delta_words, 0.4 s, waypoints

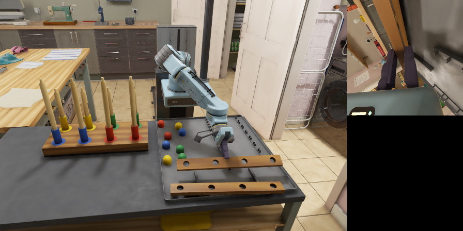R 196 547 663, 7 54 -84, -4 84 53, 13. Base. Camera 1478, 1 49 87, 100 -1 0

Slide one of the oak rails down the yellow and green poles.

R left 57 up 128 away 55 tipnear 1 close 13 B500500500
